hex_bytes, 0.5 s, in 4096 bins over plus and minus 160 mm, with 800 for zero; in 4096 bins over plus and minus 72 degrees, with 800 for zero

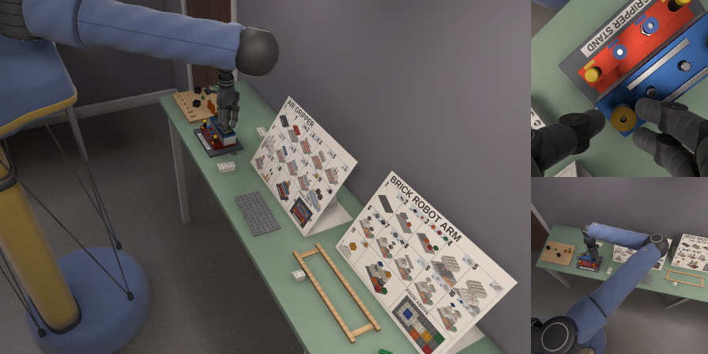R -118 898 1359, 0 100 0, 29 0 96, 26, tips 0 -25 176, 15 24 178, -15 24 178. Base. Camera 1004, 2 65 76, 100 -4 0

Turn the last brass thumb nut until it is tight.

7DC8188007FD80025DD37800800800800800800800800800800800800
